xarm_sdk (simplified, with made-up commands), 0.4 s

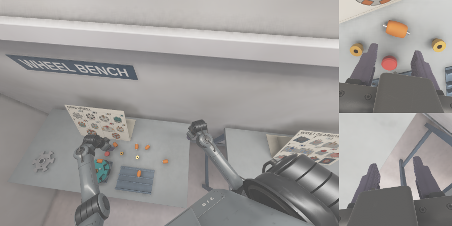R 300 -267 1001, 0 0 -100, 10 -99 0, 56. L 547 294 938, -1 0 -100, -91 -41 1, 57. Base. Camera 212 -30 1809, 36 -21 -91, -50 -87 0
right.set_servo_cartesian([299.8, -267.4, 1000.5, 179.9, -0.2, 5.8])
right.set_gripper_position(508)
left.set_servo_cartesian([546.6, 294.3, 937.9, 179.6, 0.0, -65.5])
left.set_gripper_position(513)
base.move(0.0, 0.0, 0.0)

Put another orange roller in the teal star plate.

right.set_servo_cartesian([299.9, -267.4, 1000.6, 179.9, -0.2, 5.8])
left.set_servo_cartesian([558.5, 274.1, 919.9, 179.8, -0.2, -71.9])
base.move(0.1, 0.0, 0.0)
